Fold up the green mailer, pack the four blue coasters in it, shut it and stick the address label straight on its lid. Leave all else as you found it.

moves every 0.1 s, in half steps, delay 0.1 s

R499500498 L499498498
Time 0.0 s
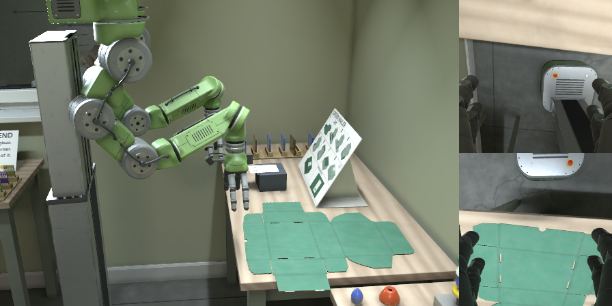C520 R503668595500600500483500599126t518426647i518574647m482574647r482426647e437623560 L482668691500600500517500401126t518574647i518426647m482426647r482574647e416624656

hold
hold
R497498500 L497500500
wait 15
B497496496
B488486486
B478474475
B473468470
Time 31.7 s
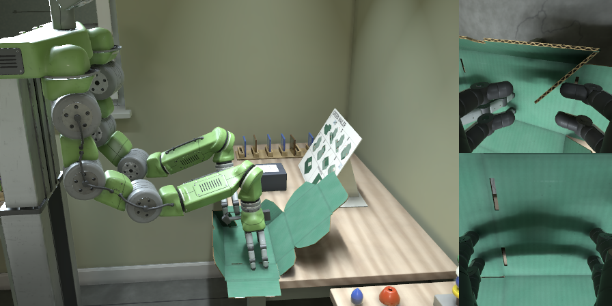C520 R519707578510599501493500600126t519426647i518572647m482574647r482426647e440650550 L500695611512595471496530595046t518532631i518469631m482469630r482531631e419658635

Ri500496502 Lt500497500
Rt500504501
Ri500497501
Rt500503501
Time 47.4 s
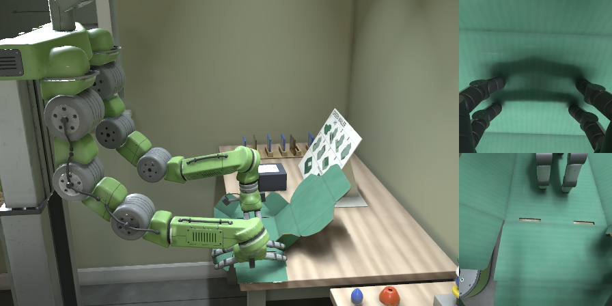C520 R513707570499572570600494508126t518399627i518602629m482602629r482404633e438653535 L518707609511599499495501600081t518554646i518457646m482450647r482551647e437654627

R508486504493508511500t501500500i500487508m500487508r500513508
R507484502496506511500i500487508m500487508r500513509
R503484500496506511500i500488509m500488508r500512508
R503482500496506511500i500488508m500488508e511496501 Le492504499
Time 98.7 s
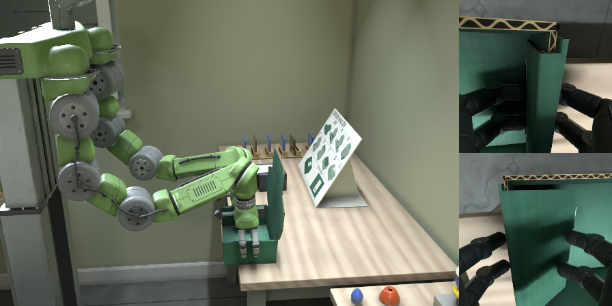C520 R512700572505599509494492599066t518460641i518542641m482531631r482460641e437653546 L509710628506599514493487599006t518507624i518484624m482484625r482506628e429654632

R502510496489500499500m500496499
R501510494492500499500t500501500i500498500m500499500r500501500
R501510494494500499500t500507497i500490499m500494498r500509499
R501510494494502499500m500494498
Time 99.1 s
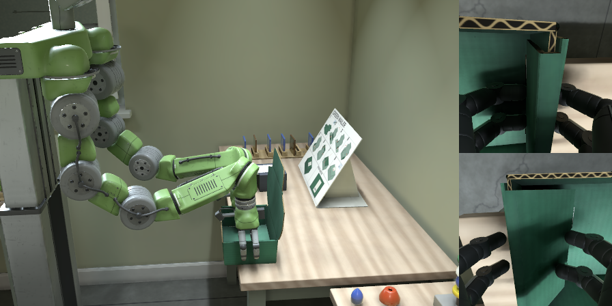C520 R513702571506600503494497600064t518461641i518540641m482530631r482460641e437654547 L509710628507599513493487599006t518507624i518484624m482484625r482505628e429654632

R502510496
R502510496496500501500t500502498i500494498m500495498r500503498
R501510494t500501499m500496499
R501510494t500501499i500497498
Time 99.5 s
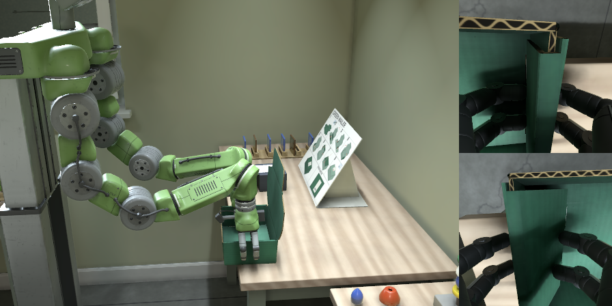C520 R513703570505600500494500600050t518467638i518533640m482526629r482469639e437654547 L509710628506599513493487599006t518507624i518484624m482484625r482505628e429654631

R501510494t500501499i500498498m500497500r500501498
R501510494t500502498i500498497m500496500r500501498
R500510497t500502497i500498497r500502497
R500510497497500500500t500502497i500498497m500496500r500501497
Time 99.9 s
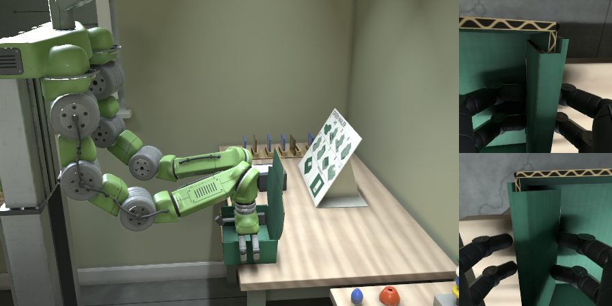C520 R513705569505600500495500600044t518469635i518529636m482523628r482470637e437655547 L509710628506599514493487599006t518507624i518484624m482484625r482506628e429654631

R500508497t500501497i500499497r500501497
R502508499497500500500t500501497i500499497m500496500r500501497
R502508499496500501500t500502498i500498498m500495500r500503498
R500510497t500503498i500497497m500494499r500503497
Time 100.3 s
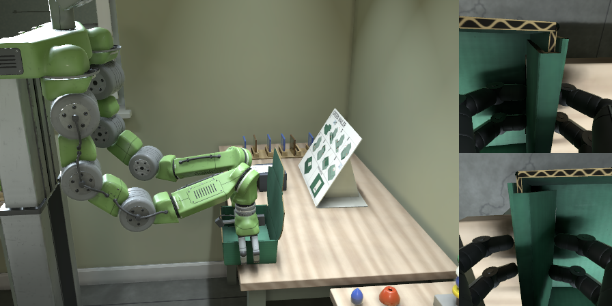C520 R513706569506600499494502600041t518470632i518528633m482522628r482472633e436655547 L509710628506599513493487599006t518507624i518484624m482484625r482505628e429654631

R500508497497502500500t500508496i500491494m500488498r500509494
Rt500508497i500491495m500487498r500509495
Ri500493496m500487498r500508496
R502506493498500501500t500503499i500496498m500487496
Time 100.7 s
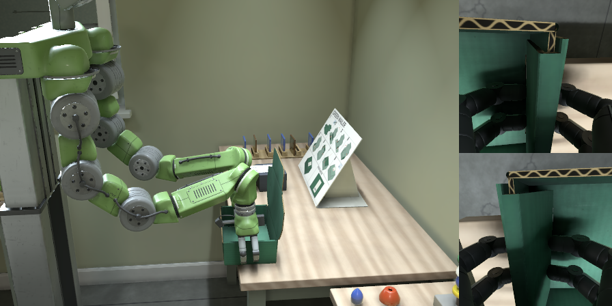C520 R513707569506600497495503600025t518479628i518519628m482519629r482481628e436655547 L509710628507599513493487599006t518506624i518484624m482484625r482505628e430654631

R501506492t500502500i500497499
Rt500502499i500496498m500487495r500504498
Rt500502499m500487495r500505498
Rt500502499i500497499m500487495r500505498
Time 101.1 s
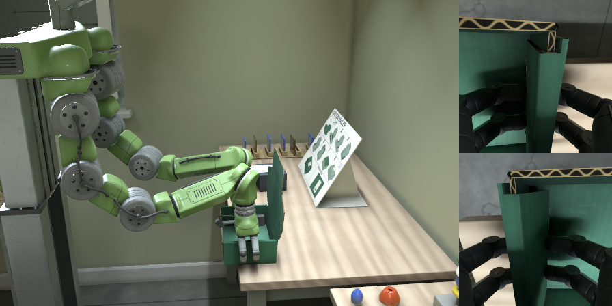C520 R513707569506600497494503600020t518481628i518516626m482516628r482482627e436655547 L509710628506599513493487599006t518506624i518484624m482484625r482505628e430654631

Rt500502499i500497499r500505498
Rm500489495
Rt500508498i500491498m500483494r500511496
Rt500509498i500491497m500483493r500512496
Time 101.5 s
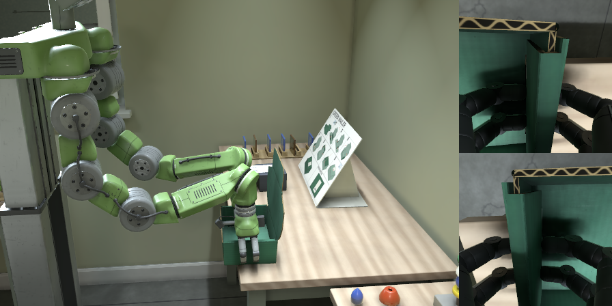C520 R513707569506600497494503600012t518484627i518512625m482511627r482485626e436655547 L509710628506599513493487599006t518506624i518484624m482484625r482505628e429654631

Ri500491498m500483493r500512496
Rt500508498i500492498m500483492r500513495
Rt500508497i500492497m500482490r500514494
Rt500509496i500491495m500481488
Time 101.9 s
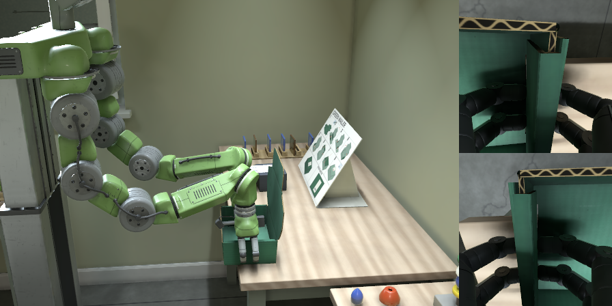C520 R512707568506600497494503600005t518487628i518508626m482508629r482487628e436655547 L509710628507599513493487599006t518506624i518484624m482484625r482505628e430654631

Ri500490494m500480487r500516492
R501500502t500509495i500489493m500479486r500516491 L493518501
R501490502t500510494m500479485r500517490 L496496498
R513484503500496500500 L499484496501494504500
R532482502500484500500 L501482492501484502500i500508496m500515494r500479486
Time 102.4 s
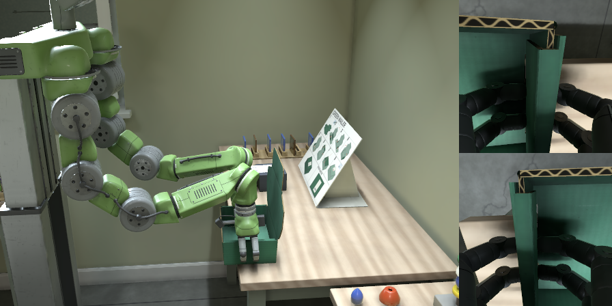C520 R514706568506600497493504600005t518487628i518508626m482508630r482487628e437655547 L509709628504599514492487599006t518507626i518484626m482484627r482505630e430654631

R550486501500476500500 L501484486502476499500r500479485
R558490499500472497500 L501490482500472497500m500516492
R562492501500470497500 L503492482499472498500r500479484
R562492501500470497500 L503492482499472498500
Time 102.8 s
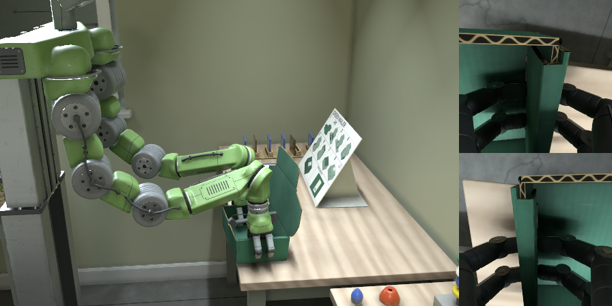C520 R525704568506600498475503597005t518487628i518508626m482507630r482486629e447651549 L509707625503599514474487596006t518507626i518485626m482484627r482505630e432652630

R552492501500476497500 L503494485502476499500
R527496501 L502496490502486499500i500507497m500516491
R506498501500496497500
hold
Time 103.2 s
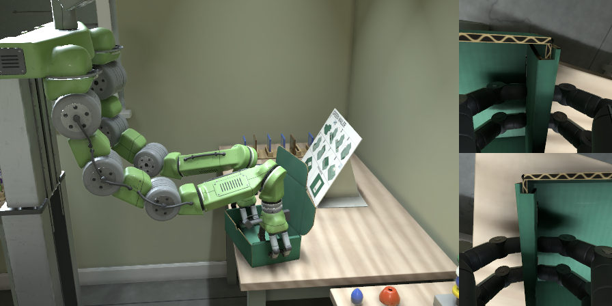C520 R532704568507600499465503593005t518487628i518508626m482507630r482486629e453648549 L510706623502599515464487592006t518507626i518485626m482484627r482505630e433651629

hold
B500501499
B500506496
B501514490
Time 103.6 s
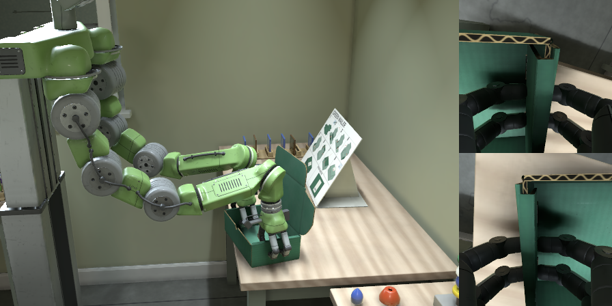C520 R532704568507600499465503594005t518487628i518508626m482507630r482486629e452649550 L510706623502599515464487592006t518507626i518485626m482484628r482505630e433651630

Lm500516490r500479483 B501523484
B502530479
B502538475
Rt500510495m500479484 Li500506497 B503544470
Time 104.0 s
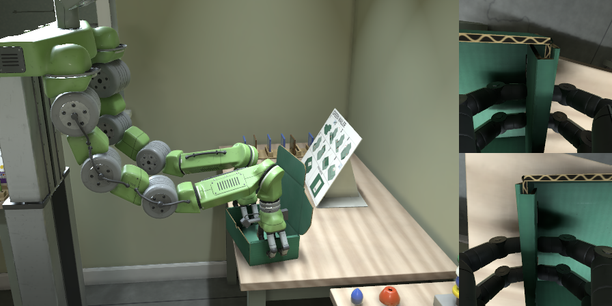C520 R530704571507600499470503595005t518487628i518508626m482507630r482486629e450649558 L512706627503599515469487594006t518507626i518485626m482484627r482505630e436651638

B504551465
B505555461
B505560458
R500498503 B505564455
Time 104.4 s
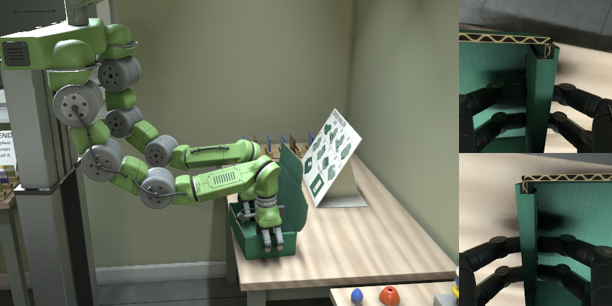C520 R528704577507600498480503598005t518487629i518508626m482507630r482486629e447649573 L516706636504599514479487597006t518507626i518485626m482484627r482505630e441651655

Li500506498m500517490 B505567453
B506569451
B506571450
B507572450
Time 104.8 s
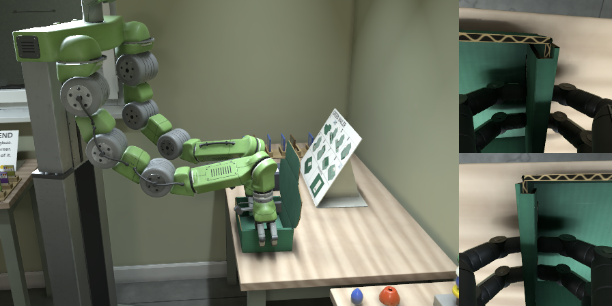C520 R526703586507600497494503600005t518487629i518508626m482507630r482486629e445649592 L522706645506599513493487599006t518507626i518485626m482484627r482505630e451651674

B506571451
B506569452
Lm500517489 B506566454
B506563456
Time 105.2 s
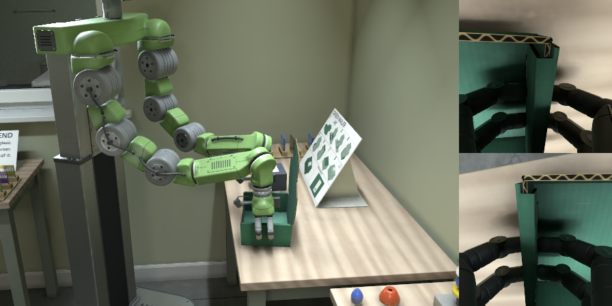C520 R526703595506600496508503600005t518487629i518508626m482507630r482486629e447649612 L530706654508599512507487599006t518507626i518485626m482484627r482505630e464651693

Ri500489494m500479483r500518488 B505559459
B504554462
B503548466
B502541471
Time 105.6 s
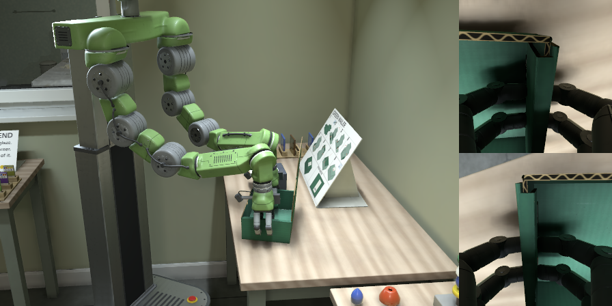C520 R527703602506600495519504598005t518487629i518508627m482507630r482486629e449649628 L538706660509599511517487598006t518507626i518485626m482484627r482505630e475651706

R496498498500500500500 B502534476
B502527481
B501520486
B500512492
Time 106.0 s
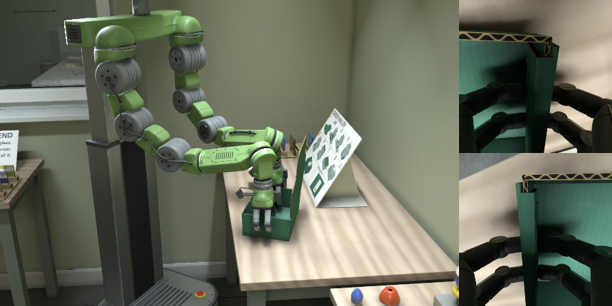C520 R527703605505600495524503597005t518487629i518508627m482507630r482486629e451648634 L541706663510599511523487597006t518507626i518485626m482484627r482505630e481651711

hold
hold
Lt500497498
hold
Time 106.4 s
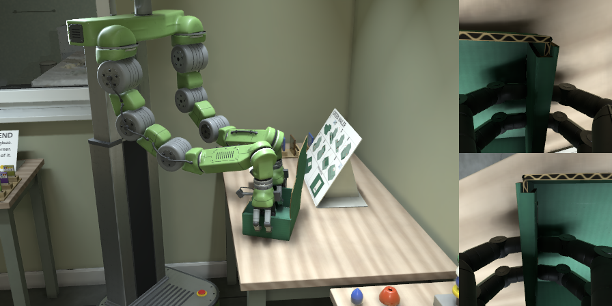C520 R527703606505600495525503597005t518487629i518508627m482507630r482486629e452648636 L541706663510599511524487596006t518507626i518485626m482484627r482505630e482651713

Li500505498m500517488
Lr500478482
hold
hold
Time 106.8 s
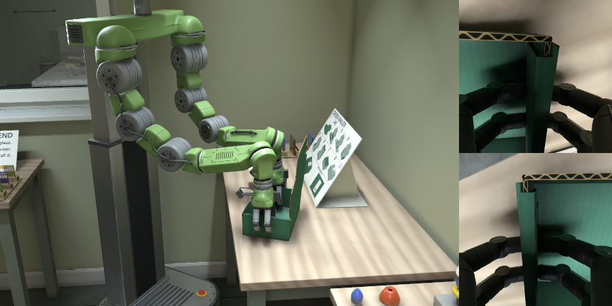C520 R527704606505600495525503597005t518487629i518508627m482507630r482486629e452648636 L541706663510599511524487596006t518507626i518485626m482484627r482505630e482651713

Li500505499
hold
Re502490499 Le502488499
R498506501 L498506501
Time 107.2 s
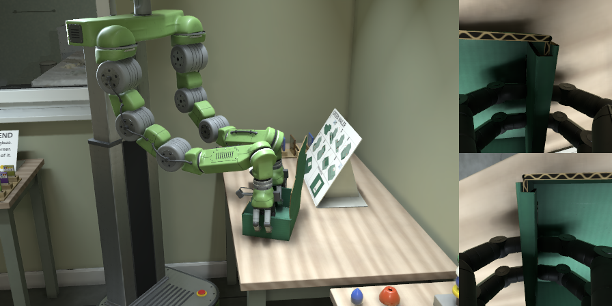C520 R527704605505600495525503597005t518487629i518508627m482507630r482486629e452648636 L541706663510599511524487596006t518507626i518485626m482484627r482505630e482650713

R498512501 L498514501
R497520503 L498522501
R496524501 L500522503
R496526501 L500524503r500478483
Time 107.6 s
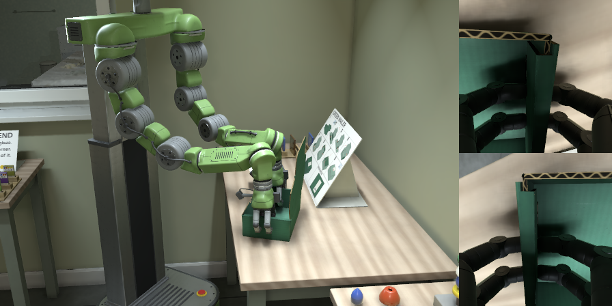C520 R527704605506600495525503597005t518487629i518508627m482507629r482486628e452647636 L542707663511599510523487596006t518507626i518485626m482484626r482505629e482649713

Lm500517490r500478484
R496524501501500504500t500510494i500489493m500480487r500517491 Li500508496m500515494r500479486
hold
hold
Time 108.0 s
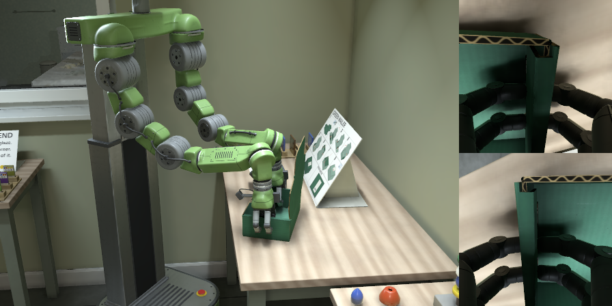C520 R527705605506600495525504597005t518487628i518508626m482508629r482486628e452647636 L542708663511599510523488596006t518507625i518484626m482484625r482505629e483650713

hold
R496514501t500507496i500492496m500485492r500512494 L498512501t500498499i500505497m500511496r500485491
R496506501t500502499i500497499m500495498r500504499 L498504501t500499500i500502499m500504499r500495498
R496502501t500499500i500501500m500500501r500500501 L498500501t500501500i500499500m500501500r500499500
R496498501t500498500m500501500r500499500 L497496503t500501500m500499500r500501500
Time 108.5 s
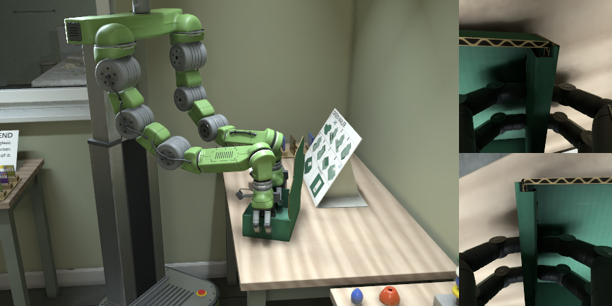C520 R527705605506600495525504597006t518487629i518508627m482507629r482486628e452648636 L542708663511599510523487596007t518507625i518484626m482483626r482505629e482650713

R495496504t500498500i500502500m500502500r500498500 L495494504t500502500i500498500m500498500r500502500
R495490504t500498500i500503500m500503500r500498500 L497488503500500500500t500503500i500497500m500497500r500502500
R498468501503500500500t500494500i500508501m500509500r500493500 L502462499494502502500t500509501i500493501m500493501r500509500
R500444497504502499500t500492502i500510503m500514501r500490502 L505434496487504506500t500511503i500491503m500491503r500517500
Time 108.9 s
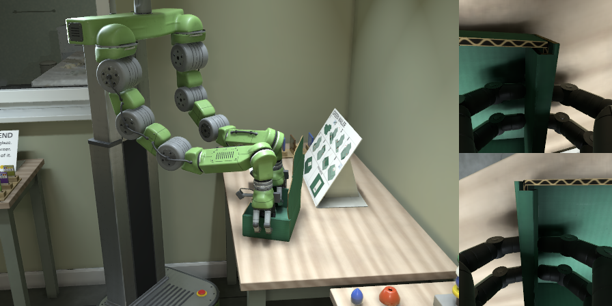C520 R527703605505600495525503597011t518484629i518511627m482510629r482483628e452647636 L542706663510599510524487596012t518510626i518482626m482481626r482508630e482649713

R502430496504502499500t500494502i500510503m500512501r500492502 L506418495483504508500t500510504i500493503m500493503r500514500
R501436494503502500500r500497502 L507424499483504508500t500507503i500497503m500497503r500509501
R496458480503502500500i500504501r500501500 L510450515t500504502i500501502m500500502
R489484465i500502501r500502500 L511482535497500503500i500503501m500502501
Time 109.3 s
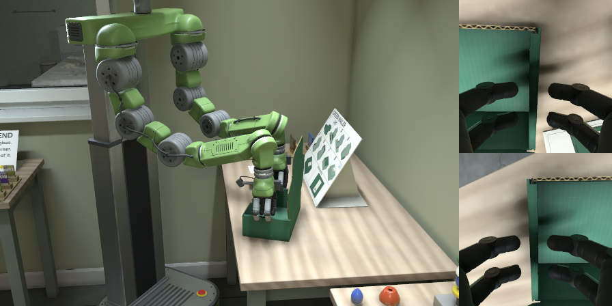C520 R528692605506600498526501597028t518477631i518521629m482522630r482475630e453643635 L543692662506600500526498596030t518521629i518474629m482474629r482522630e484645714

R490506472 L507506528m500503501
R494520489 L503520513
R497528500 L500526503
R498528501 L498528501
